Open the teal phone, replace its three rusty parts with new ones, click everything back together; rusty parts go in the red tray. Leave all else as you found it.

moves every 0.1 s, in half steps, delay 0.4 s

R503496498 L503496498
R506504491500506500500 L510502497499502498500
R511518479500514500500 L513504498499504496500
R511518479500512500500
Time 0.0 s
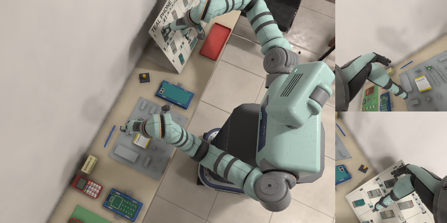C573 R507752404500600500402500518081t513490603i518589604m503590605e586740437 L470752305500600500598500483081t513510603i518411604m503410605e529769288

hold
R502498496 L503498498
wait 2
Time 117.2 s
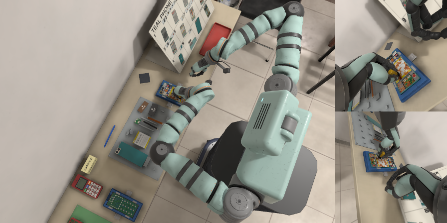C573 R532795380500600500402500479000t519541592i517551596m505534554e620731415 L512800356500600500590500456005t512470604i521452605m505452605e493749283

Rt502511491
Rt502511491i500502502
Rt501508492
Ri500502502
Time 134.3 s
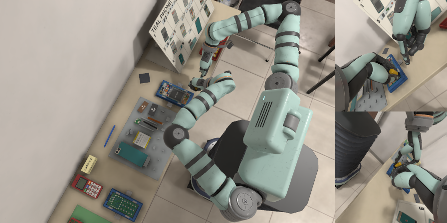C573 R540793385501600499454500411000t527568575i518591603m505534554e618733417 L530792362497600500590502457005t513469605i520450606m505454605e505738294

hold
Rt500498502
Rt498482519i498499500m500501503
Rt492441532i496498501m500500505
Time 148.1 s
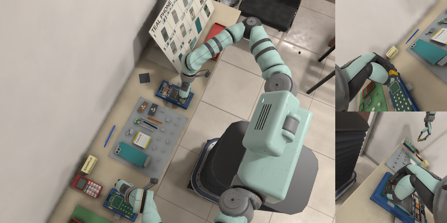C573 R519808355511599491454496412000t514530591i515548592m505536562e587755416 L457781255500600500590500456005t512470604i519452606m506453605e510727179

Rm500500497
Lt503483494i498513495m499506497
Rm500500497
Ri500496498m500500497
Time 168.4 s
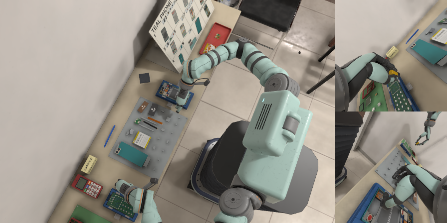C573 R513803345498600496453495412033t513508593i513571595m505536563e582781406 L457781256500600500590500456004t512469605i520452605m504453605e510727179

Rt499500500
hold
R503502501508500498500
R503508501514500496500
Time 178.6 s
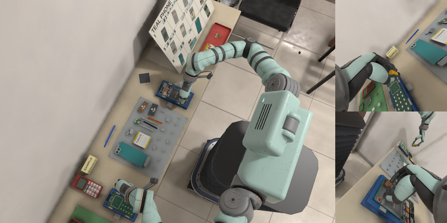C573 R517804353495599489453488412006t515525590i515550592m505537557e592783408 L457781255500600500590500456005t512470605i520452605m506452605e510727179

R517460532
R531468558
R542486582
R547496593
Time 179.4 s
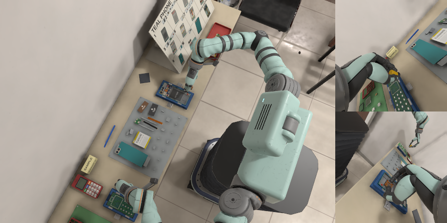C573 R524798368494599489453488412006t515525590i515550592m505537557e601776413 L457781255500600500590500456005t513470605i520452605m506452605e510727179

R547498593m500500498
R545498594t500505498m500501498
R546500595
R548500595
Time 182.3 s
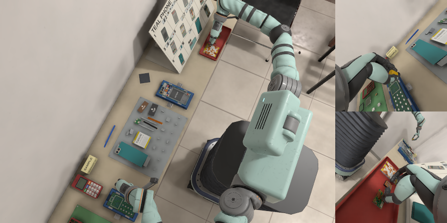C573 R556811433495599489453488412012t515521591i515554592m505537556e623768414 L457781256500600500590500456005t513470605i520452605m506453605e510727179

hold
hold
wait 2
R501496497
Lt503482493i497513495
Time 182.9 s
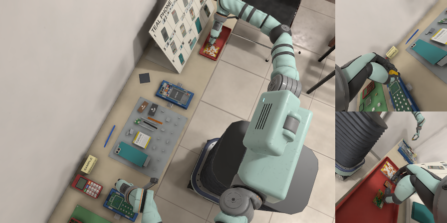C573 R556811433495599489453488412014t514521591i514558592m505537562e623768414 L457781256500600500590500456005t513470605i520452605m506453605e510727179

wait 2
R500464496t500503500i500497500
R497434488497500499500t501507497i501493497m500500499
R482438457495502498500t500502500i500498500m499500500
R468456427495502498500t501503498i501495498m500500499
R458474409t501512495i502487494m500500498
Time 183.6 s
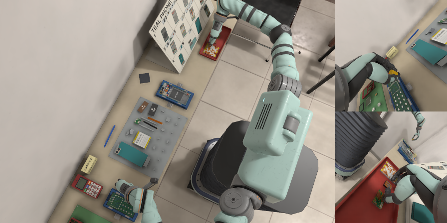C573 R556810433495599489453488412013t514521591i514558592m505537562e623768414 L457781256500600500590500456005t513470605i520451606m506452605e510727179

R455490402496502500500t500500501i500500501m500500501e488522499
R453498398495502498500t501507498i501494498m500500499e479534497
R453498398495502498500t500494503i499507504m500500502e472532497
R453496398494502501500i499505502m500500501
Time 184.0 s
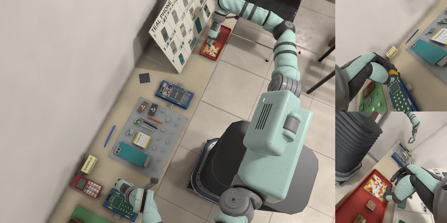C573 R550799422496599487452486413006t515526589i515552590m505536562e624762415 L457781256500600500590500456005t513470605i520451606m506452605e510727179

R454498400494502501500t499494502
R453498398
R451498399496502500500
R449496400493502499500
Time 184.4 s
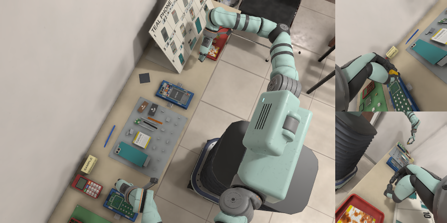C573 R540799400498599484451485414001t515530589i516549590m505536562e621767415 L457781256500600500590500456005t513470605i520451606m506452605e510727179

R445496404
R434498414496502500500
R424498423496502500500
R416498429496502500500e402526464
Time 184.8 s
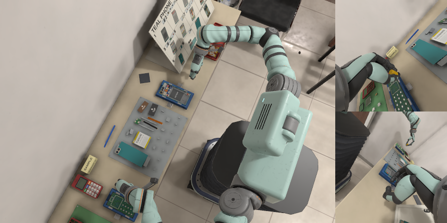C573 R529799378499598481450483415007t514525590i515553591m505536562e611773414 L457781256500600500590500456005t513470605i520451606m506452605e510727179

R411496436496504500500e400522456
R410496438496504500500
R410498438496502500500
R407498437496502502500
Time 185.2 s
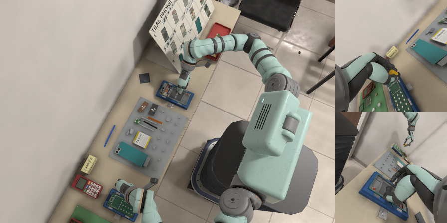C573 R513799360500598478449481416007t514525590i515553591m505536562e593778411 L457781256500600500590500456005t513470605i520451606m506452605e510727179

R407496437496502502500
R410496438496502502500
R412498439496504502500
R417504444498504501500
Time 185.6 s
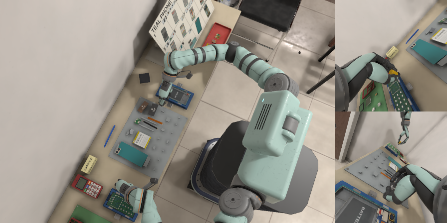C573 R493799347501597475447479418007t514525590i515553591m505536562e572780401 L457781256500600500590500456005t513470605i520451606m506452605e510727179

R426510450497502499500
R454524466
R479536483
R493524494
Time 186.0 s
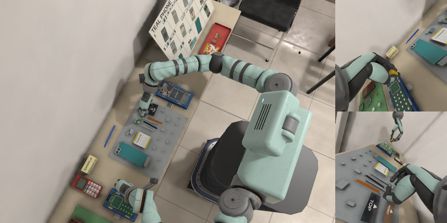C573 R472799334502596472446477419007t514525590i515553591m505536562e553778387 L457781255500600500590500456005t513470605i520451606m506452605e510727179

R500506500
hold
Lt501483493
hold
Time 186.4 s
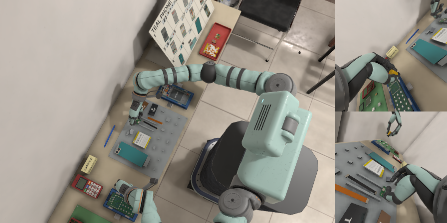C573 R463805328503596471445477419007t514525590i515553591m505536562e544776375 L457781255500600500590500456005t513470605i520451606m506452605e510727179

hold
hold
R505496502
hold
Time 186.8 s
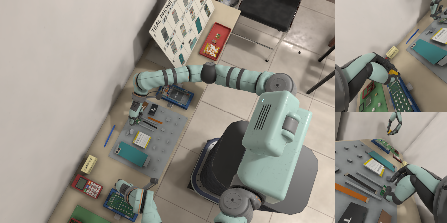C573 R463805328502596471445477420007t514525590i515553591m505536562e544776374 L457781255500600500590500456005t513470605i520451606m506452605e510727178

hold
hold
R503510501501502502500
R505524502503502503500
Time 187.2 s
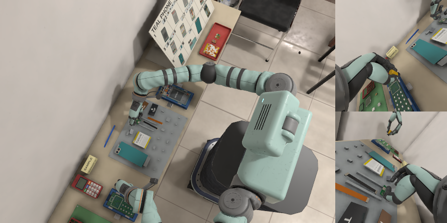C573 R463805328502596471445477420007t514525590i515553591m505536562e544776374 L457781255500600500590500456005t512470604i520451606m506452605e510727178

R505520502
R503510501501500502500
R503504501
hold
R503502501
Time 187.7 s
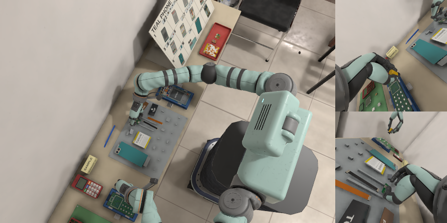C573 R463808328501596472445477420007t514525590i515553591m505536562e545778374 L457781255500600500590500456005t512470604i520452606m506452605e510727178

hold
hold
Rt500504501i500495500
hold
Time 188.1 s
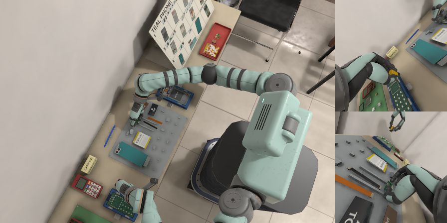C573 R463810328500596473445477420006t514526590i515553592m505536562e545778374 L457781255500600500590500456005t512470604i520452606m506452605e510727179

Ri501495500
Rt500503500i501495500
Ri501495500 Lt503483493m499506497
R504500498t500503500i500495500
Rt500500499i500499499
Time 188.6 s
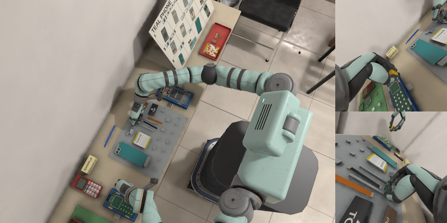C573 R463810328500596473445477420002t515529590i515549592m505536562e545778374 L457781255500600500590500456005t512470604i520452606m506452605e510727179

Rt501503498i501497498m500500499
Rt501505497i501496497m500500497
Rt501504498
Rt501505498m500500497
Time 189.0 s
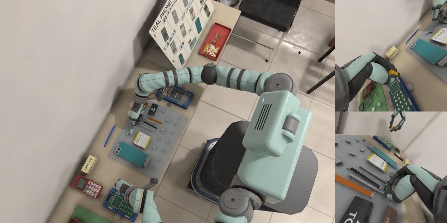C573 R463810328500596473445477420000t514529591i516546592m505536562e545778374 L457781255500600500590500456005t512470604i520452606m505453605e510727179

Rm500500497
hold
Rm500500497
hold
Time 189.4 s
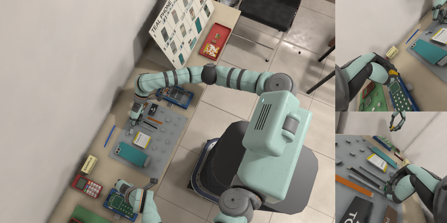C573 R463810328500596473445477420000t514529591i516546592m505536560e545779374 L457781255500600500590500456005t512470604i520452606m505453605e510727179

R503496501
R503490501m500500498
R504484500
R504478500
R503474501t501506497m500501498
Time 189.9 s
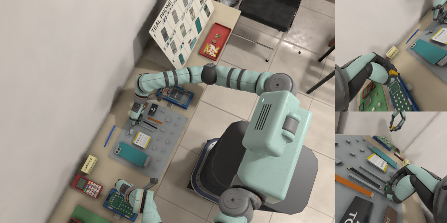C573 R463810328500596473445477420000t514529591i516546592m505537556e545779374 L457781255500600500590500456005t512470604i520452606m505453605e510727179

R503472501
R504478500
R504488500
R503494501
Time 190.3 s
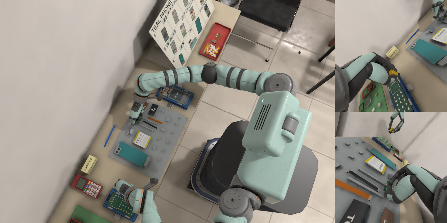C573 R463807328500596473445477420000t514529591i516546592m505537554e545778374 L457781255500600500590500456005t512470604i520452606m505453605e510727178

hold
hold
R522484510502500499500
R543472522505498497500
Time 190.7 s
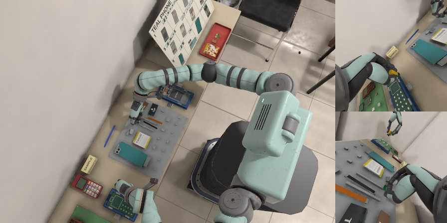C573 R463804328500596472445477420000t514530590i516546592m505538553e545776375 L457781255500600500590500456005t512470604i520452606m505453605e510727178

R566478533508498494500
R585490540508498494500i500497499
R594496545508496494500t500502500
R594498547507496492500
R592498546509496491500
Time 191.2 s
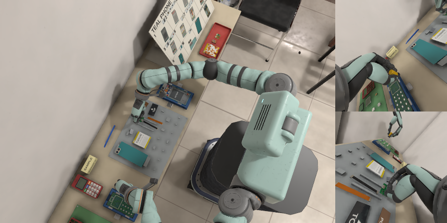C573 R467801330501597475445479419000t515533589i516543590m505538552e547776380 L456781255500600500590500456005t512470604i520452606m505453605e510727178

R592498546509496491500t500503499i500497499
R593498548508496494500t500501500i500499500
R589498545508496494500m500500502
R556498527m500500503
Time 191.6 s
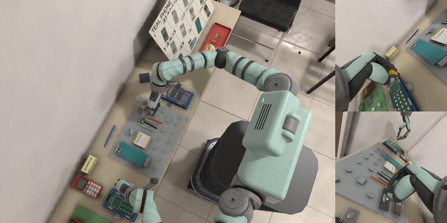C573 R486800340505598481446487417000t515533589i516543590m505538552e561778394 L457781255500600500590500456005t512470604i520452606m505453605e510727178

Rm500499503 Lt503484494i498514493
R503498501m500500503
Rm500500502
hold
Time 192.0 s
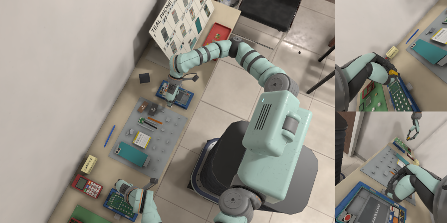C573 R506800350509599488447495415000t515533590i516543591m505537553e576776406 L457781255500600500590500456005t512470604i520452606m505453605e510727178

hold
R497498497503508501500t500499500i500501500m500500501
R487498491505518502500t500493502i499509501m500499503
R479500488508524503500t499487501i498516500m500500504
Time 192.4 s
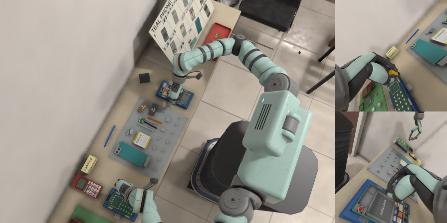C573 R508800351511599489448496415000t515533590i516543591m505537556e578775407 L456781255500600500590500456004t511469604i522454605m505453605e510727179

R473502484510530502500t499487501i498515500m500500504 Lt505483494i495512495
R470500483511534504500m500500502
R470500483511534504500t500496499m500500502
R470500483511534504500
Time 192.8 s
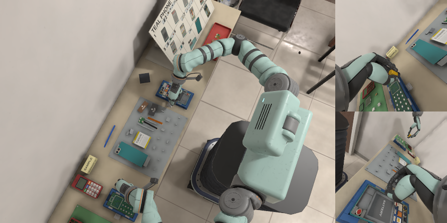C573 R507800350510599490442498418000t515531590i516545591m505537558e577775407 L457781256500600500590500456004t511469604i522454604m505453605e510727179

R470502483511534504500i500501500
R470500483511534504500
R470500483511534504500
R470500483511534504500
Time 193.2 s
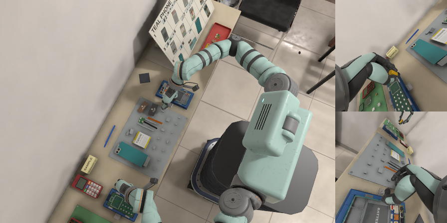C573 R500801347506600496424502435017t514519591i514560591m505536561e572774405 L457781255500600500590500456004t511470604i521453605m505453605e510727179

R471500485511534504500 Lt506483494
R471500485511536504500
R470502483511536504500
R470502483511534504500
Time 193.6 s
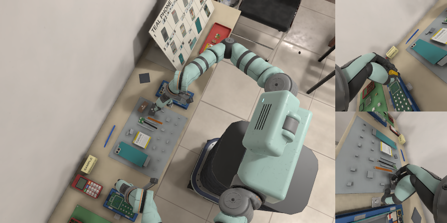C573 R492802343504600503410505457017t514519590i514560591m505537562e565772401 L457781255500600500590500456004t511470604i521452605m505453605e510727179

R470500483512534503500
R470500483512534503500
R470502483511534504500
R470502483511534504500
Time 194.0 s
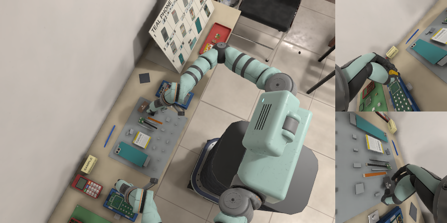C573 R485803340504599511402506483017t514519590i514561591m505537562e556770394 L457781255500600500590500456005t513470605i521452605m505453605e510727179

R471500485511534504500
R471502485510534502500
R468502484510534502500
R474500486511530504500
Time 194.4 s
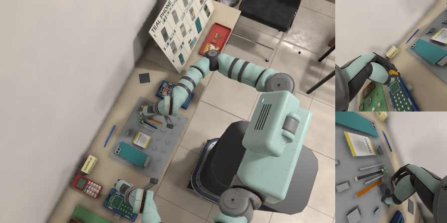C573 R478804336506598518401504510017t514519590i514561591m505537562e546768384 L457781255500600500590500456005t513470605i520452605m505453605e510727179

R482498489508522503500
R490498493505514502500
hold
hold
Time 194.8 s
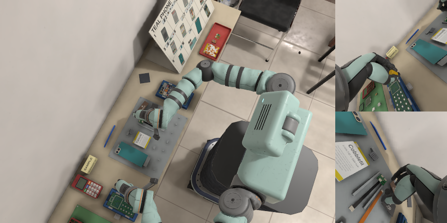C573 R470805333510597524407501536017t514519590i514561591m505537562e538766370 L457781255500600500590500456005t513470605i520452605m505453605e510727179

Lt503483494i497515494
hold
R503502501
R502518499502500504500 Lt502480492i495508497m500507496
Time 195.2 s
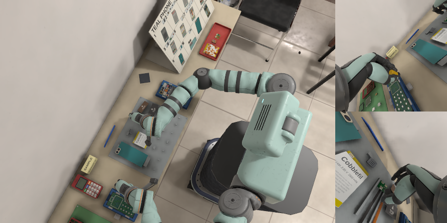C573 R467805331512596527412498547017t514519590i514561591m505537562e535765363 L457781255500600500590500456005t513470605i520452605m505453605e510727179

R504528498503500503500
R504520500
R504508500501500502500 Lt504483493
R504502500 Lt504488496i498509497m500506497
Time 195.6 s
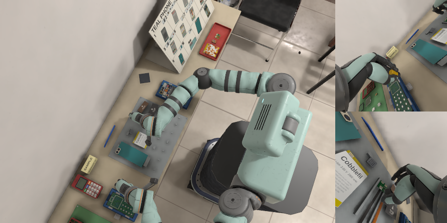C573 R467806331512596527411498546017t514519590i514561591m505537562e536765363 L457781255500600500590500456003t512470604i523455605m505453605e510727179

R503500501
Lt503488496
hold
Rt500500501
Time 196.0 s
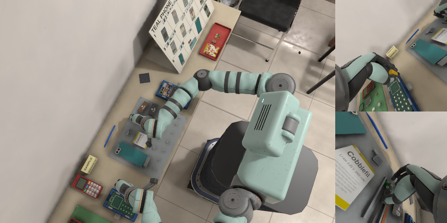C573 R467811331511595529412496547017t514519590i514561591m505537562e536768362 L457781255500600500590500456004t511468604i521452606m505452605e510727179

hold
hold
hold
hold
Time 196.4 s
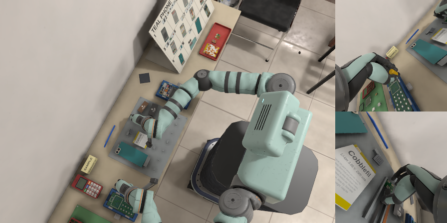C573 R467811331510595529412496547018t514518590i514561591m505537562e536768362 L457781255500600500590500456004t512469604i522452606m505452605e510727179

Rt500505500i500495500
hold
Ri501495500
Rt501502500i501495500
Rt501501500i501495500
Rt500497500i500499500
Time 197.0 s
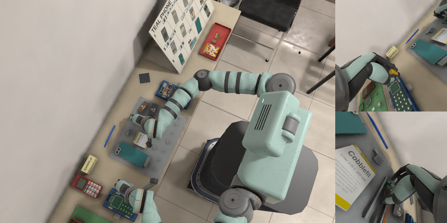C573 R467811331510595529412496546016t514519591i514560591m505537562e536768362 L457781255500600500590500456004t512469604i522452606m505452605e510727179

Rt500500499i500498498m500500499
Rt500503499i500497498m500500497
Rt500503499
Rt501504499i501495499m500500497
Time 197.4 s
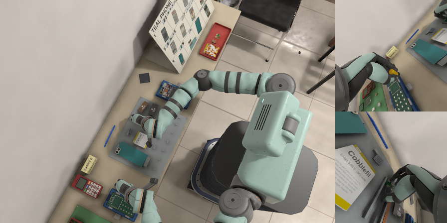C573 R467811331510595529412496546010t514523591i515554592m505537562e536768362 L457781255500600500590500456004t512469604i522452606m505452605e510727179

Rm500500497
Rt500504499i501494498
Rm500500497
R503494501
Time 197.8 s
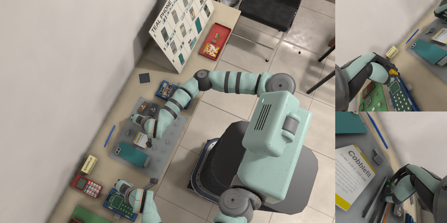C573 R467811331510595529412496546010t514523590i515554591m505537560e536768362 L457781255500600500590500456004t512469604i522452606m505452605e510727179

R504490500
R504484500m500500498
R503478501
R503474501
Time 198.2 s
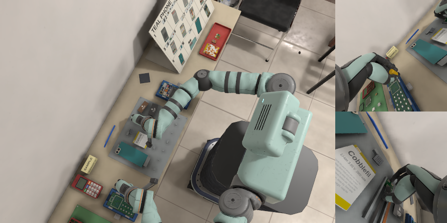C573 R467811331510595529412496546009t515523590i515554592m505537557e536768362 L457781255500600500590500456004t512469604i522452606m505452605e510727179

R503472501m500501498
R503478503
R503488503
hold
